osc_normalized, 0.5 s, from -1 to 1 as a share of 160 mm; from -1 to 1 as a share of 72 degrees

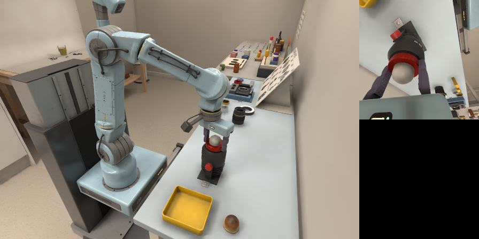R 427 65 131, 0 0 -100, -96 29 0, 58. Camera 567 -452 538, -36 77 -53, 90 43 0

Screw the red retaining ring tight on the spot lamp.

[0.104, 0.108, -0.001, 0.000, 0.001, -0.640, -0.34]
